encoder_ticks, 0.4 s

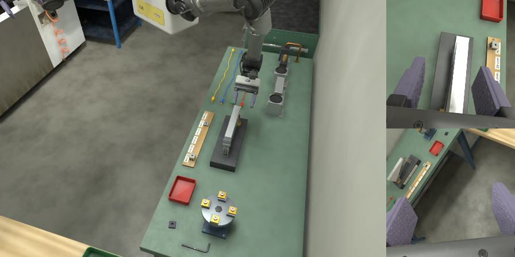R joints 83 17 -43 79 -83 86 -8, 593 -12 600, 5 79 -61, 94 -25 -25, 94. L joints -21 118 -90 132 -62 -74 -2, 91 594 247, 66 37 -66, 50 -87 0, 60. Torso joints 523. Base. Camera 849 1121 1026, -47 -51 -72, -73 68 -1
2987,2242,1564,2945,1109,3026,1960,94,1812,3394,1020,3555,1343,1205,2021,60,523,0,0,2048

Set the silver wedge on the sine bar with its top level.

done
